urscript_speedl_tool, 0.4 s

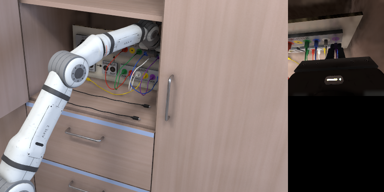R 86 465 1388, 27 67 69, 93 1 -37, 11. Base. Camera 655, 2 43 90, 100 -5 0

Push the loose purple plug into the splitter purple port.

speedl(in_tool([0.023, 0.001, 0.028, -0.01, 0.02, -0.01]), a=5)
rq_move(255)
set_base([0.000, 0.000, 0.000])
